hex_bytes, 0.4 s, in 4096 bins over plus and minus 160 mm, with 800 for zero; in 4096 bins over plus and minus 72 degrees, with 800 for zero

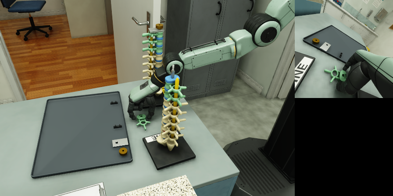R -23 662 749, 0 100 -5, -100 0 -6, 28, tips 19 23 149, 20 89 150, 8 53 90, -13 48 80. Base. Camera 686, 0 60 80, 100 0 0

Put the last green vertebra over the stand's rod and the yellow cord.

7FE80181F800800800CB37FE8508008027BF800800800800800800800800800800
